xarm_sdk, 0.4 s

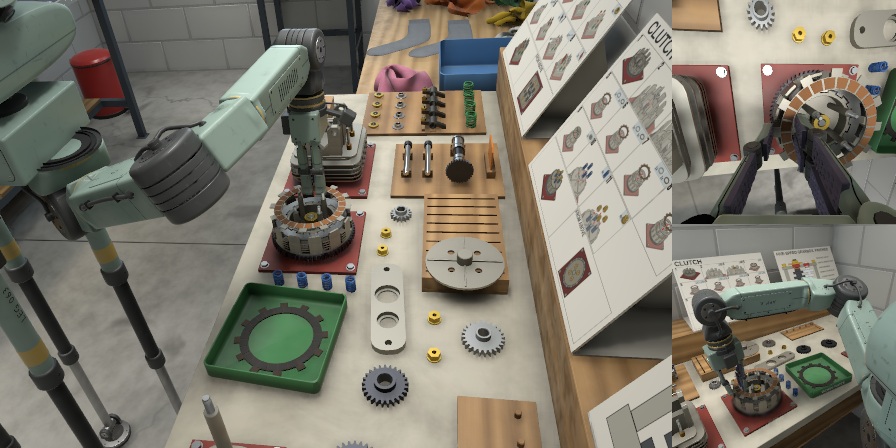R 599 162 99, 1 -13 -99, 1 -99 13, 26. Base. Camera 831 -716 691, -18 77 -61, 98 16 -9
arm.set_servo_cartesian([598.8, 162.0, 98.8, 172.8, -0.6, 0.4])
arm.set_gripper_position(184)
base.move(0.0, 0.0, 0.0)

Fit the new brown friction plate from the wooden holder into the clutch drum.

arm.set_servo_cartesian([598.1, 162.8, 83.9, 172.7, -0.5, 0.4])
arm.set_gripper_position(161)
base.move(0.1, 0.0, 0.0)
